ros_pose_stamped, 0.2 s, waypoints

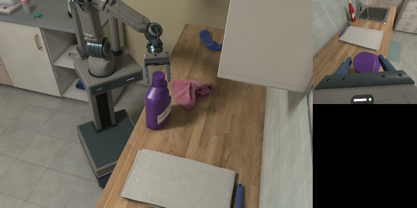R 568 113 267, 73 -27 -62, -35 -94 0, 83. Camera 1472 -362 1092, -64 33 -69, 46 89 -1
pose: {position: {x: 0.5683, y: 0.1132, z: 0.2668}, orientation: {x: 0.886, y: -0.159, z: 0.428, w: 0.077}}
gripper: {position: 0.0832}

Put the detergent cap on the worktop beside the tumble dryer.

pose: {position: {x: 0.5660, y: 0.1098, z: 0.2672}, orientation: {x: 0.802, y: -0.410, z: 0.385, w: 0.200}}
